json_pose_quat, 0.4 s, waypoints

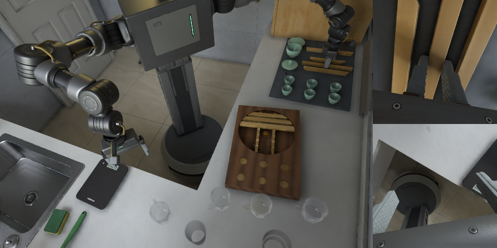R 549 -343 297, 0 0 -100, 0 -100 0, 110. L 268 772 31, 0 0 -100, 71 -70 0, 20. Base. Camera 1067 -204 1010, -62 10 -78, 35 92 -16
{"right": {"position": [0.549, -0.343, 0.297], "rotation": [0.000, -1.000, 0.000, 0.000], "gripper": 0.110}, "left": {"position": [0.268, 0.772, 0.031], "rotation": [0.002, 0.923, 0.386, 0.001], "gripper": 0.020}, "base": [0.000, 0.000, 0.000]}

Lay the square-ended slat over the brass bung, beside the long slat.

{"left": {"position": [0.270, 0.768, 0.064], "rotation": [0.001, 0.923, 0.386, 0.002], "gripper": 0.016}}
